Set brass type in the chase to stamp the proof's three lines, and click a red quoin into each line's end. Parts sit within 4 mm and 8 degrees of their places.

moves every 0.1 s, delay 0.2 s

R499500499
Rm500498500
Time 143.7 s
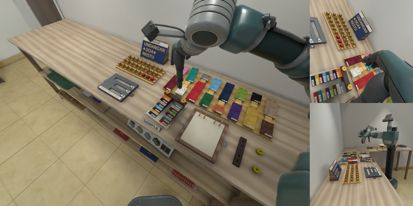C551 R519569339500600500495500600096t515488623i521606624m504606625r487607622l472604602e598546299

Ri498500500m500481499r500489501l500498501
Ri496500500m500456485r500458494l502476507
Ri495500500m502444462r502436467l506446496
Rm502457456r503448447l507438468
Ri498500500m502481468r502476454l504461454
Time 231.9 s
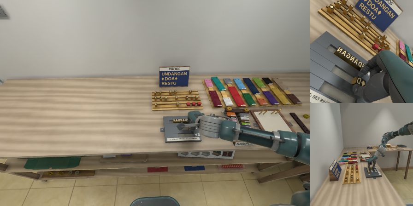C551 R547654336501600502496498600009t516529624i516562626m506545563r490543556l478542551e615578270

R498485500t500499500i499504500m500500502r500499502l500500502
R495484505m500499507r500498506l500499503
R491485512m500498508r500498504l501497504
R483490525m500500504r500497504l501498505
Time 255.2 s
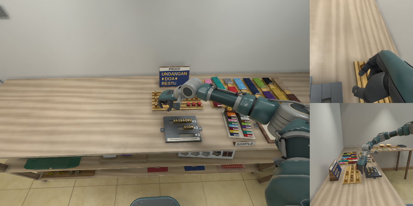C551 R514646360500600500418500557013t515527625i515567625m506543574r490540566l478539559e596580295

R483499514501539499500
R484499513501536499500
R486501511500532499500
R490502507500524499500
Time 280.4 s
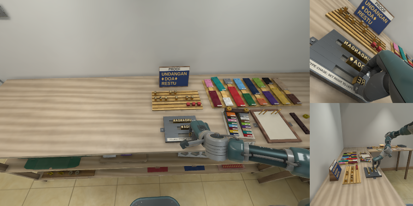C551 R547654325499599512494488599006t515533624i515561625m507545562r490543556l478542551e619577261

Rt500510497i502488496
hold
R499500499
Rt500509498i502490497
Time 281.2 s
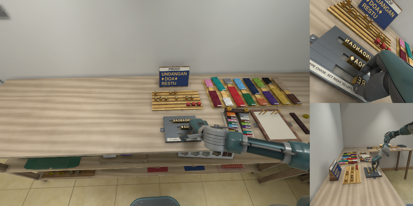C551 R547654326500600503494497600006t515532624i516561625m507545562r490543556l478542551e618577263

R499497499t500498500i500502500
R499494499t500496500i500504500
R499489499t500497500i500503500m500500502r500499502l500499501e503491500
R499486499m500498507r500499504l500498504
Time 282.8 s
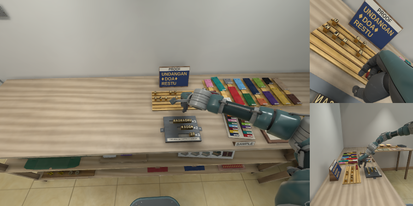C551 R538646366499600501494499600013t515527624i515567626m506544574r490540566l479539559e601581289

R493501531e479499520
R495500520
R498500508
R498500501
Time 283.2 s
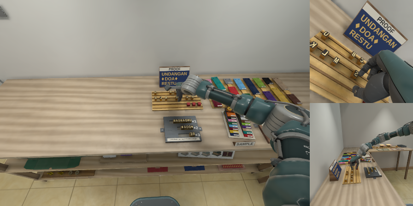C551 R535646382500600500495500600013t515527624i515567626m506544574r490540566l479539559e593581297

hold
R499500499
hold
R499504503
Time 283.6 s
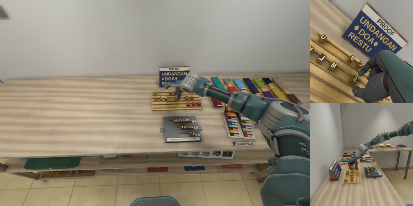C551 R534646384500600501495499600013t515527624i515567626m506544574r490540566l479539559e592581298

R500510506
R500514506
R499514503
R499509500
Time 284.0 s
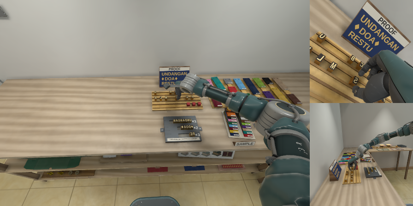C551 R535649386500600501495499600013t515527624i515567626m506544574r490540566l479539559e590582299

hold
hold
hold
R499500499t500502500i500498500
Rt500505500i500494500
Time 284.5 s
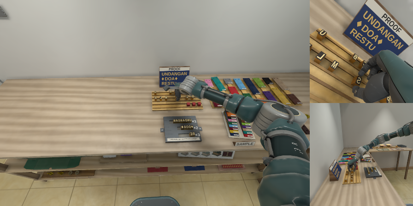C551 R535653386500600501495499600013t515527624i515567626m506544574r490540566l479539559e589584299

R499500499
Rt500505500i500494500
Rt500502500i500498500
Rt501504499i501495498
R499496499t501508498i502490497m500500497r500501498l500500498
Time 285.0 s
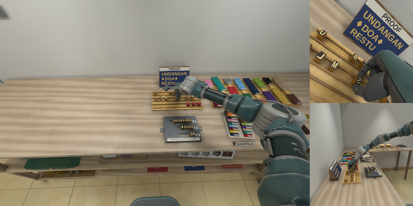C551 R535653386500600501495499600007t515531625i515562626m506544574r490540566l479539559e589584299

R499492499t501511496i502488496r500500497
R499487499m500500497l501500497
R499485498t501512496i502488496m500500497r500500497
R501486492m500500497r500500497l501501498
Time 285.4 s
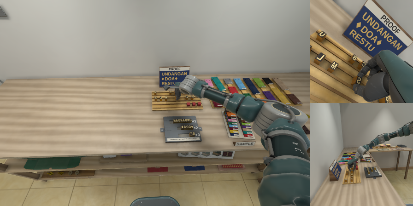C551 R534651386500600501495499600005t515532624i516560625m506544572r490540564l479539558e589583299

R502488483501501501500m500500497l500500498
R503492467503501501500i501488496m500500497r500500497l500500498
R505496453504500500500e529497474
R506498445505500500500m500500497r500501497l500501498e531497469
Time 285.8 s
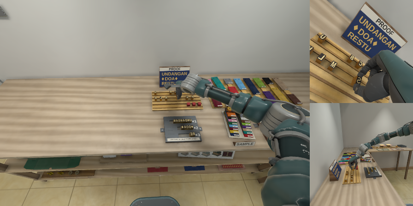C551 R535646381500600502496498600005t515532624i517560626m506544568r490540561l479540555e593582297

R506498443505500500500e529498467
R506500443505500500500m500500497l500501498e526499466
R506500443505500500500r499501498e524497466
R506500443505500500500e522495466
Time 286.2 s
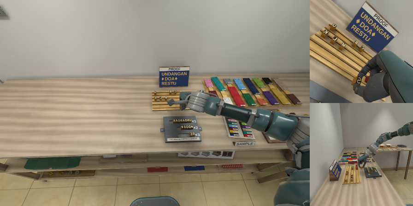C551 R538645357500599511495489599005t515532624i516560625m507544565r491541558l479541552e608581281

R506499444504500500500m500501499l500501499
R506501448504501500500
R504503455504501500500m500501499r500502499
R502505467503500500500
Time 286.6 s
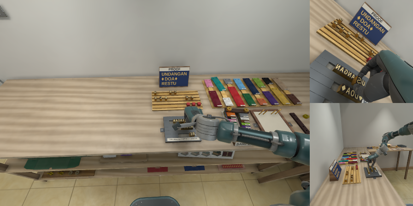C551 R541645337499599517496483598006t515532624i516560625m507545563r490542556l478541551e614579271

R501506480
R501504491
R500502496
hold
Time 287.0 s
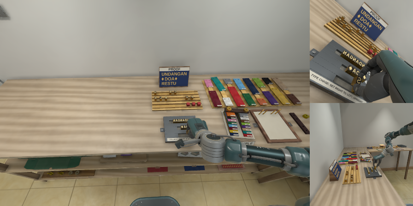C551 R543648325499598521496479598006t515532624i516560625m507545563r490543556l478542551e618579262

hold
R500503500501499500500
R500507500
R501509499
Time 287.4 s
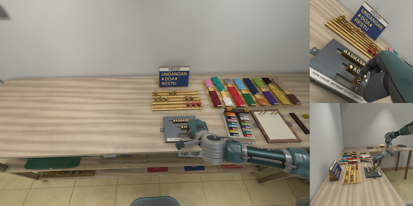C551 R543648325499598521496479598006t515532624i516560625m507545563r490543556l478542551e618579262

R500508499501500500500
R500505499
R500503499
R500502498
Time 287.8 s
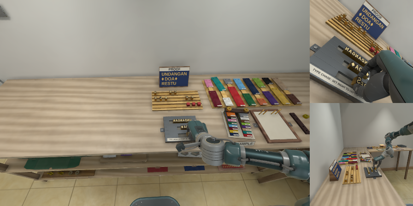C551 R543652325499598522495478597006t515532624i516560625m507545563r490543556l478542551e618580262

R500502498499500500500
R500502499496500500500
R501502502492500499500
R501503504488500499500
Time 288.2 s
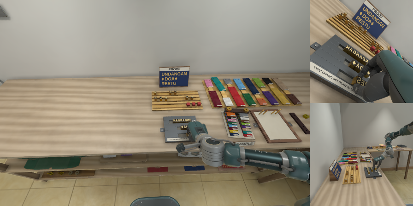C551 R543653324499598521495479598006t515532624i516560625m507545563r490543556l478542551e618581262

R500503504486500499500
R499501503490500500500
Re500495505
hold
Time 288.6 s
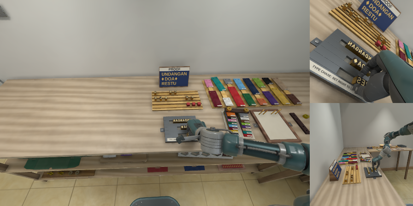C551 R544654326500600503495497600006t515532624i516560625m507545563r490543556l478542551e617579265

hold
Rt500509498i501491498
R499500499t500503499i500497499
Rt500499500i500501500
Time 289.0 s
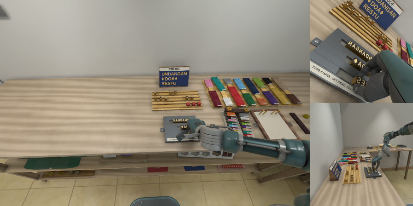C551 R544654326500600503495497600006t515532624i515560626m507545563r490543556l478542551e617578266

Rt500499500
R499497499t500498500i500502500
R499493499t500498500i500502500
R499488499t500496500i499503500
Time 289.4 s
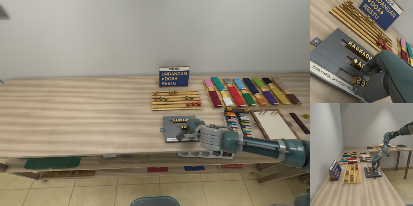C551 R544654326500600503495497600009t515530624i515562626m507545563r490543556l478542551e617578266

R499485500t500498500i499504500m500500502r500499502l500499501
R500484506i500503500m500497504r500496503l501497503
R501485514m500499505r500499505l500499504
R503490529m500499507r500499504l500499503
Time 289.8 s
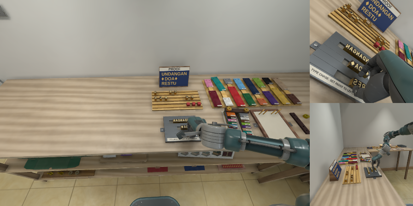C551 R544649326500600503495497600013t515527624i515566626m507545564r490542557l478541551e617577266

R504495542m500500506r500502505l500501504
R505498550m500501504r500499505l501499504
R505499552499500500500m500500502l501499504e488501523
R505499552m499500502r500499503e486501525
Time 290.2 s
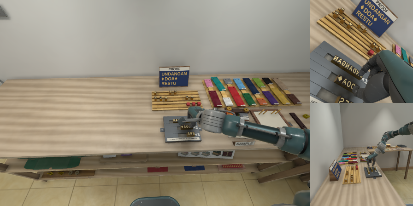C551 R546646343500600502495497600013t515527624i515567626m507543572r490541563l478540557e615576272

R505500552e484503525
R506500551m500500502e483502525
R506499551500500499500
R505500547
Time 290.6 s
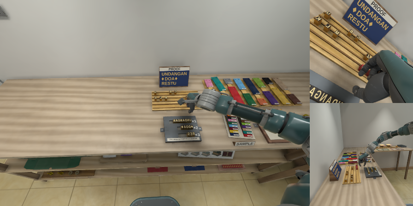C551 R548646365499600501495499600013t515527624i515567626m506543573r490540566l479539559e608577283

R504501541
R503501529
R501500517
R500500507
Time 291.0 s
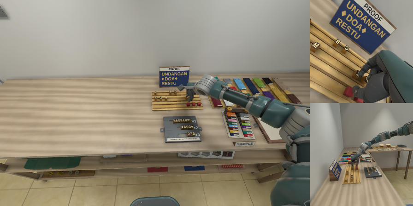C551 R551646382500600500495500600013t515527624i515567626m507543574r490540566l479539559e600578291

hold
hold
hold
hold
R499505503
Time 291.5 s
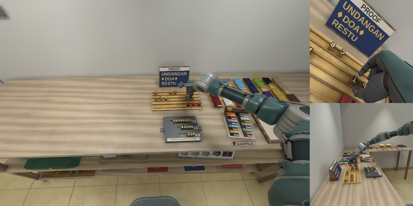C551 R551646384500600501495499600013t515527624i515567626m507543574r490540566l479539559e599579293

R499511506
R499514505
R499513502
R499508500
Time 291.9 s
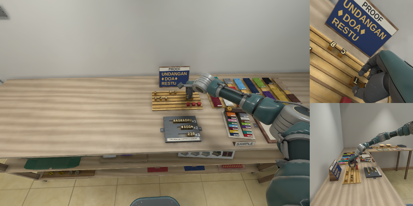C551 R551649386500600501495499600013t515527624i515567626m507543574r490540566l479539559e598580293

R499503499
hold
hold
hold
hold
